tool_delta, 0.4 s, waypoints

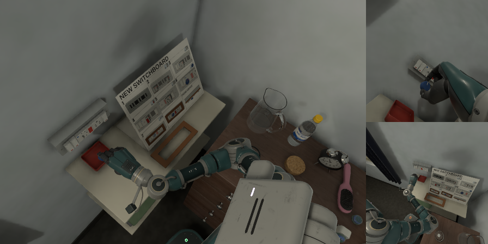R -190 853 333, -70 55 46, -49 -84 25, 12, tips 15 28 124, 15 65 125, 7 45 62, -10 43 56, -22 42 51. Base. Camera 1011, 9 86 50, 99 -11 0

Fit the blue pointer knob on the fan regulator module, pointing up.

R494541504466495506488t501513496i502486496m500499501r500500500l500500500 B500500500
